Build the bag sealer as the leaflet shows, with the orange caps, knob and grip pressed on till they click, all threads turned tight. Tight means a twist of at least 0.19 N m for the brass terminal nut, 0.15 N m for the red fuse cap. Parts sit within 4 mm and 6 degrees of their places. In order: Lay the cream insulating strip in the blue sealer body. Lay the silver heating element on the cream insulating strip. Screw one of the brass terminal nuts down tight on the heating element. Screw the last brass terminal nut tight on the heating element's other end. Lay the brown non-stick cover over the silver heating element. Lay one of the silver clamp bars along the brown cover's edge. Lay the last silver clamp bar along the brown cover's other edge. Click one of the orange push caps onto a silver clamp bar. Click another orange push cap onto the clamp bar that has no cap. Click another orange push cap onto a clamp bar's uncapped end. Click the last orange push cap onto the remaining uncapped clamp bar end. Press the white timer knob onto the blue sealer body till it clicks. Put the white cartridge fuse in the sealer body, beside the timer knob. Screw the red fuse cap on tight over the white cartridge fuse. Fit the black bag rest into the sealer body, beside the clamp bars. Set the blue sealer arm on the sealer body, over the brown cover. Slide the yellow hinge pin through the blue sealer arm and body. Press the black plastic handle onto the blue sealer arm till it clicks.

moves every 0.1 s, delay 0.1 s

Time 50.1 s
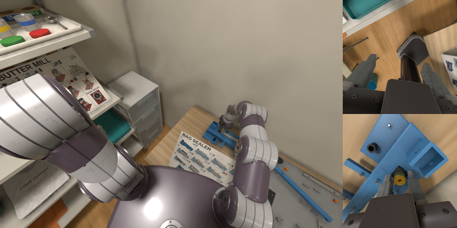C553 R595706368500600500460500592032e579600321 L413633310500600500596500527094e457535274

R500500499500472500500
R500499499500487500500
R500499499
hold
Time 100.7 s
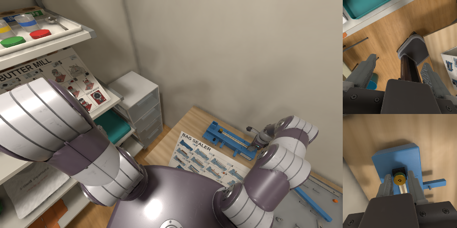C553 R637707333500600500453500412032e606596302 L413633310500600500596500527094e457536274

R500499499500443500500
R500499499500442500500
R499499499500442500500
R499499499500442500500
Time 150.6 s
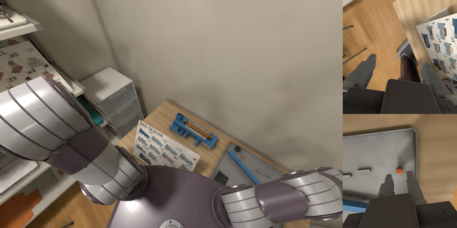C553 R675716276500600500582501443029e624613265 L413633310500600500596500527094e456536274

hold
hold
hold
hold
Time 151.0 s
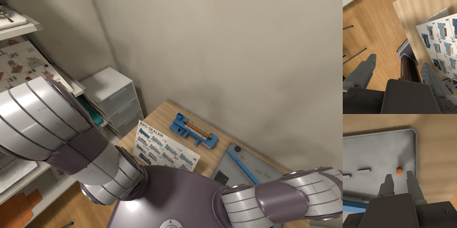C553 R675716276500600500582500443029e624613265 L413633310500600500596500527094e456536274

R499499501
hold
hold
hold
R499507500
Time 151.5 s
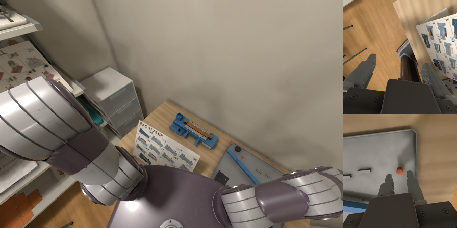C553 R675716277500600500582500443029e624613265 L413633310500600500596500527094e456536274

R499516500
R499517500
R499513499
R499509499500500499500
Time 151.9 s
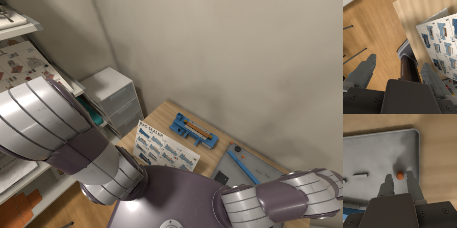C553 R675722276500600500582500443029e624620265 L413633310500600500596500527094e456536274

R499507500
hold
R499500500500500500471
hold
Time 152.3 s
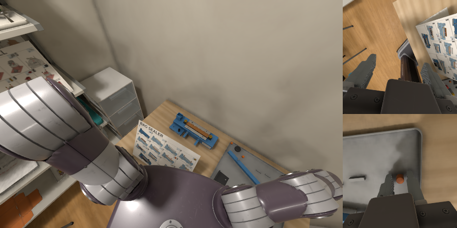C553 R675725277500600500582500443021e624622265 L413633310500600500596500527094e456536274

hold
hold
R500497500
R498491501
R495483503
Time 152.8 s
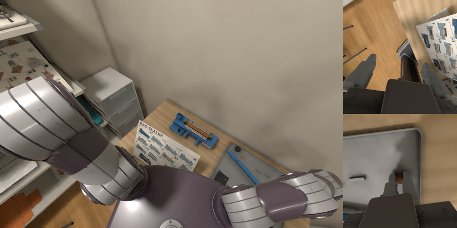C553 R675724277500600500582500443015e624620265 L413633310500600500596500527094e456536274

R483477511
R470474519
R457477527500501500500
R449484533
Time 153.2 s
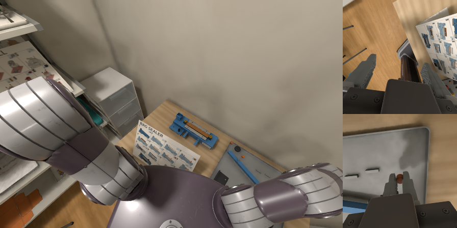C553 R666715283501600500582499443015e618605270 L413633310500600500596500527094e456536274

R445488536
R445491536500501502500e472481523
R445493536
R446493535500501501500
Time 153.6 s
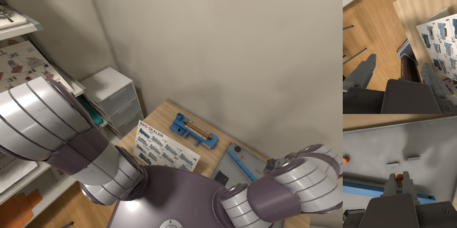C553 R643710298501600500581499441015e606595281 L413634310500600500596500527094e457536274

R445493535
R445493535501501501500
R445493536
R445493537501501502500
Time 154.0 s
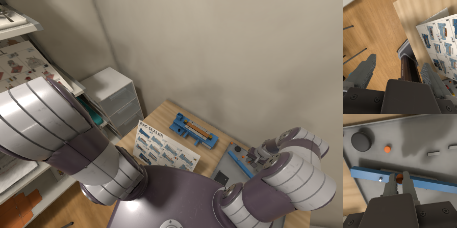C553 R620707314502600500580498440015e593589291 L413634310500600500596500527094e457536274

R445494536500501502500
R446494535500501501500
R446493535501501501500
R446493536
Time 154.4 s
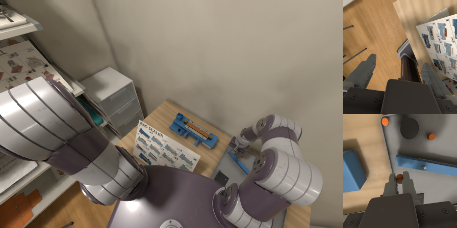C553 R597704329502600500579498439015e578586301 L413634310500600500596500527094e457536274

R446493536501501502500
R445494536
R446496535500501501500
R451498533
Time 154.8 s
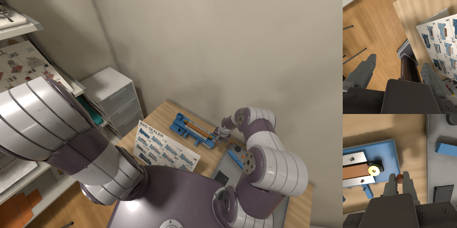C553 R573702345501600500578499438015e563587308 L413634310500600500596500527094e457536274

R463503525
R476506515
R488505507
hold
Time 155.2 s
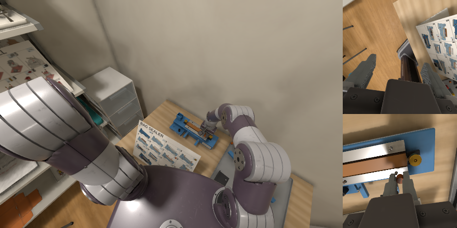C553 R559703354501600500578499438015e557591312 L413634310500600500596500527094e457536273

hold
hold
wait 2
R501499499
hold
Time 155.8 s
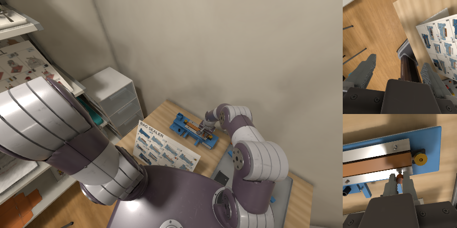C553 R559704355500600500578500438015e557592312 L413634310500600500596500527094e457536274

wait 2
R501502499
R501505499
R500508499
R500510498
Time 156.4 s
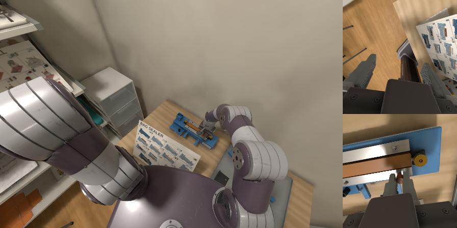C553 R559705355500600500578500438015e557593313 L413634310500600500596500527094e457536274

R500510498e500511499 Le500499500
R500510499501501500500e500507499 Le501503499
Re500506500 Le501502499
hold
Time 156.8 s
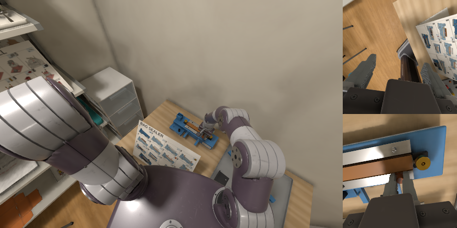C553 R559708355501600501578500437015e557595313 L413633310500600500596500527094e457536274

R501501498
R500496498
hold
hold
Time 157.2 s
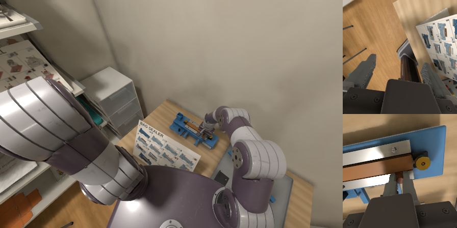C553 R559708354501600501578500437015e556595312 L413633310500600500596500527094e457536273

hold
hold
R500495499500500500510
R500495499500500500508
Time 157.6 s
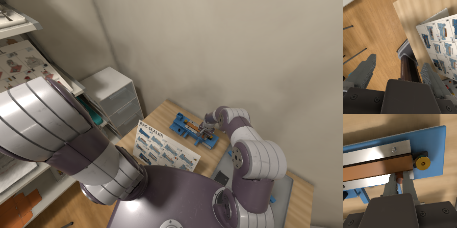C553 R559708354500600501578500437015e556595312 L413633309500600500596500527094e457536273

hold
hold
R501498499
R502487499
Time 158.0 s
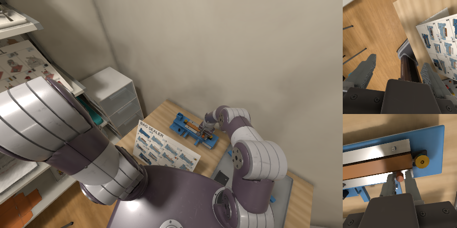C553 R559707355501600501578500437023e557594312 L413633310500600500596500527094e457536274

R506477497500500500506
R523480488
R542491479
R551501476499501500500
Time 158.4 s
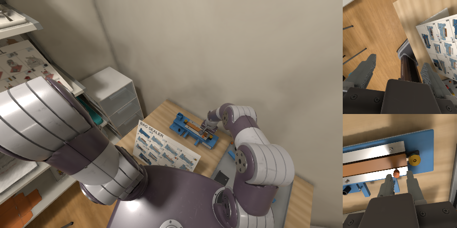C553 R566700351501600501578500437029e563587308 L414633310500600500596500527094e458536273

R553506476499502500500
R553509475
R553511474500502499500
R552511475500502499500
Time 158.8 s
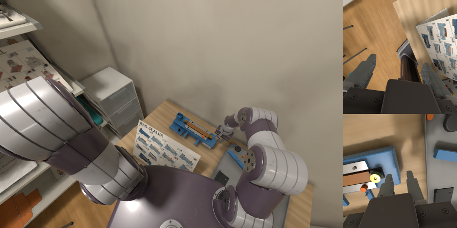C553 R588702341500600501576501435029e576588304 L413633310500600500596500527094e457536273

R553510475
R554511475500501499500
R552512476500502499500
R550514477
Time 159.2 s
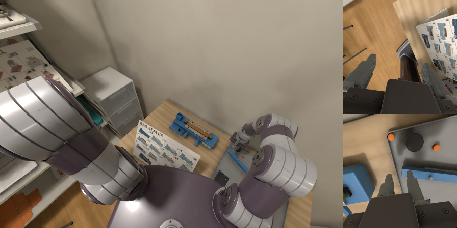C553 R611707331499600501575501434029e591593299 L413633310500600500596500527094e457536274

R545514479
R532514484499501499500
R520513489
R510507495
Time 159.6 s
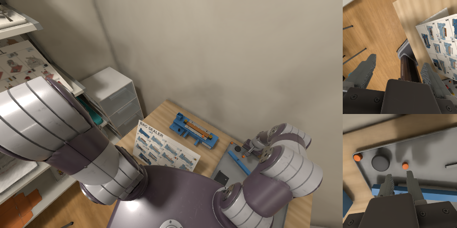C553 R628714324499600500574501432029e600600295 L413633310500600500596500527094e457536274

hold
hold
hold
hold
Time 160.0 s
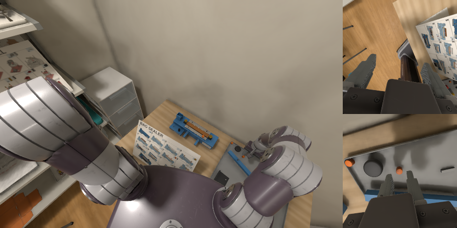C553 R629715323500600500574500433029e601601295 L413633310500600500596500527094e457536274

hold
R499499500
hold
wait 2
R499508499
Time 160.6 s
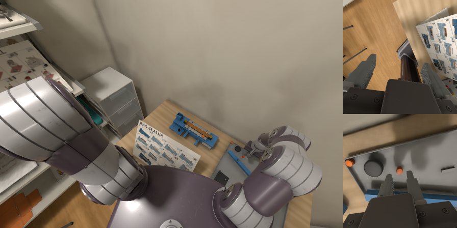C553 R629715323500600500574500432029e601601295 L413633310500600500596500527094e457536274

R499517499
R499518500
R500513500
R499510499
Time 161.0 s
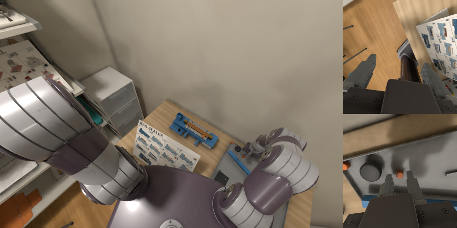C553 R629721323500600500574500432029e601607296 L413633310500600500596500527094e457536274

R499507499
R499503499
R500500500501500500471
hold
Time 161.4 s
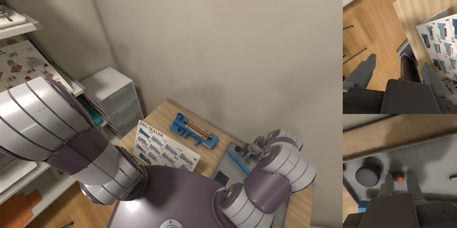C553 R629724323500600500574500433028e602609296 L413633310500600500596500527094e457536274

hold
hold
R500498499
R499491499
R498483501
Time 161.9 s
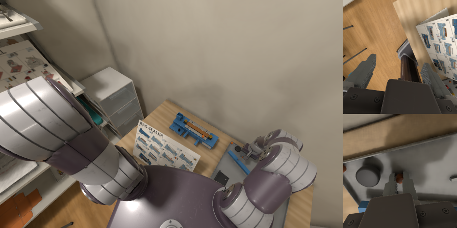C553 R629724323500600501574500433015e601608296 L413633310500600500596500527094e457536274

R493475504e491481499
R485469509500499500500 Le499500500
R472468519
R460471528499499500500
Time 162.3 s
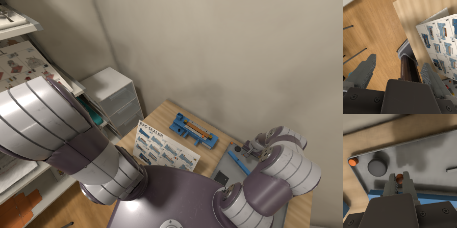C553 R624713326501600501574500433015e595597297 L413633310500600500596500527094e457536274

R452478533499498501500
R449486535500498501500
R448490536500498501500
R448492535500498501500
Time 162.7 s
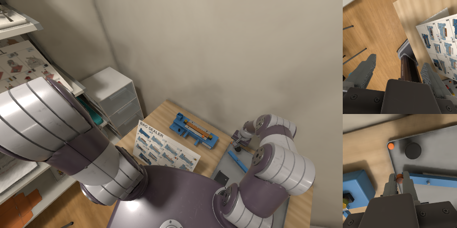C553 R604704340501600500576499435015e582592305 L413633310500600500596500527094e457536273

R447493536501498501500
R448494536
R449495535501499501500
R452498532
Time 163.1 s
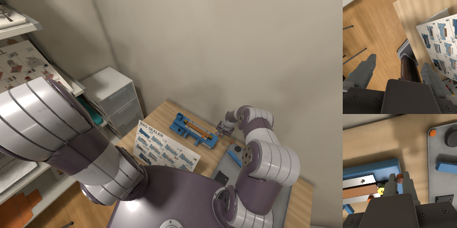C553 R582702356501600500577499436015e568593312 L413633310500600500596500527094e457536273

R463503525500499501500
R476506516
R489504507501499501500
hold
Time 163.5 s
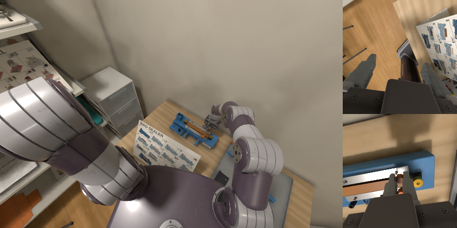C553 R568703366501600500578499437015e562597316 L413633310500600500596500527094e457536273

hold
hold
hold
hold
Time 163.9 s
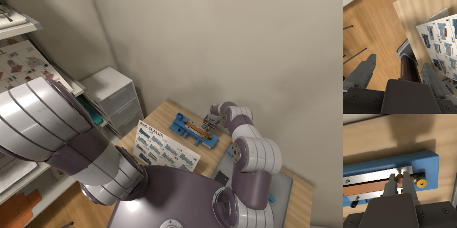C553 R568703366500600500578500438015e562597317 L413633310500600500596500527094e457536273

R500503499
R500506499
R500508499
R500509500
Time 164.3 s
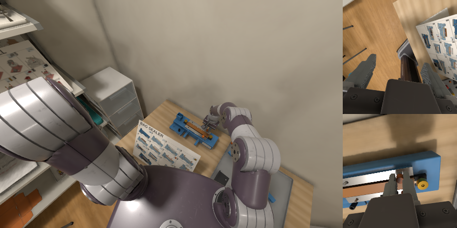C553 R568706366500600500578500438015e562600317 L413633310500600500596500527094e457536273

R500510499
R500510499
hold
hold
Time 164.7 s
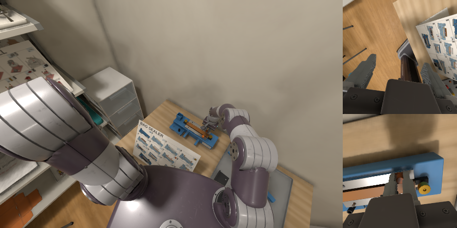C553 R568708367500600501578500438015e562602319 L413633310500600500596500527094e457536274

R500501499
R500497499
R500496499
hold
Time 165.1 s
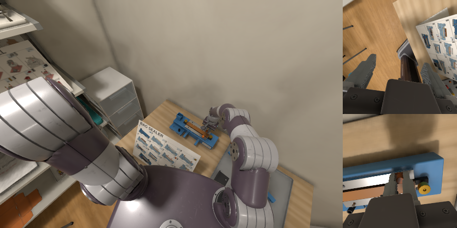C553 R568708365500600500578500438015e562601317 L413633310500600500596500527094e457536273

hold
R499496499500500500510
R499496499500500500508
hold
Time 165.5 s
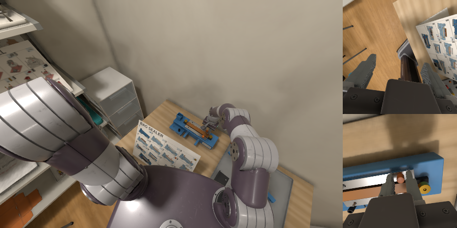C553 R568707366500600500578500438023e562601317 L413633310500600500596500527094e457536273

hold
R502493499500501500500
R503479499500502500500
R514477494501508500500
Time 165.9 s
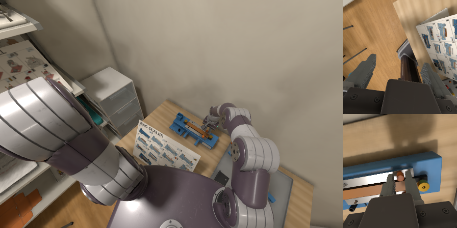C553 R568703366500600500577500437023e562597316 L413633310500600500596500527094e457536273

R534489486502517501500
R545500482503525501500
R544507483503528501500
R539509486503529501500
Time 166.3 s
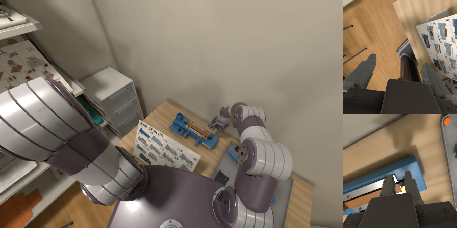C553 R584702360500600505552504415023e572594312 L413633310500600500596500527094e457536274

R536510486504530501500e520507489 Le500499500
R534510486504529500500
R536510486504529501500
R539512486504528501500
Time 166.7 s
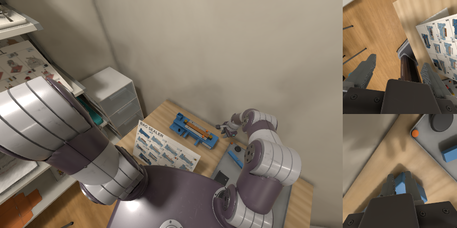C553 R600707354501599510510510401023e581597308 L413633310500600500596500527094e457536274

R541516485503526500500
R537517486503522500500
R526516489502515500500
R514511493501508500500
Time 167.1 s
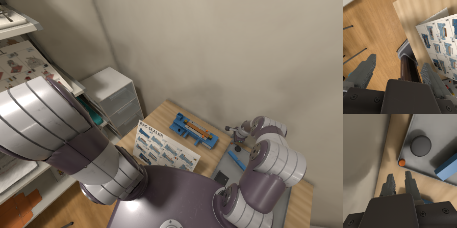C553 R615714349503599513478514403023e590603305 L413633310500600500596500527094e457536274

hold
R500500499
hold
hold
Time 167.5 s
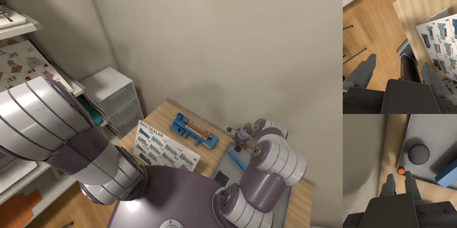C553 R617715348503599514476514404023e591604305 L413633310500600500596500527094e457536274

R500510500
R500520500
R499519499
R499512499
